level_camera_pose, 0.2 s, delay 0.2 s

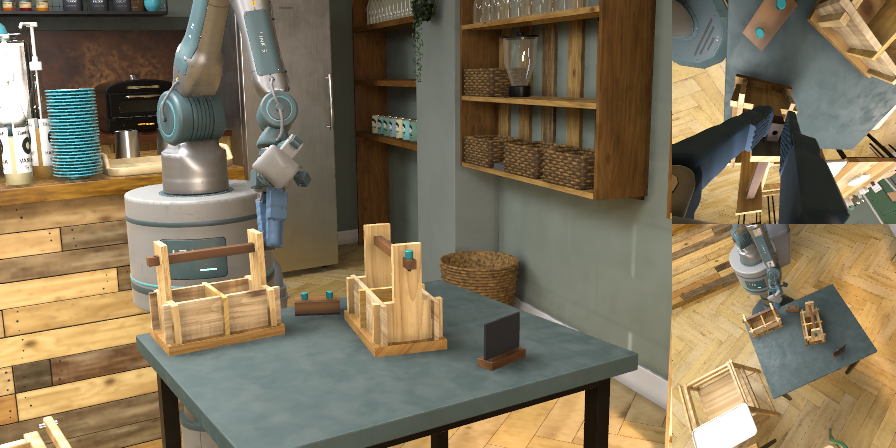R -129 316 1454, -5 95 -32, 47 -26 -84, 15. Base. Camera 481, -1 19 98, 100 3 0
R468579614495595468547474416015 B500500500

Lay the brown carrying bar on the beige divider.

R467579613495595468547474416007
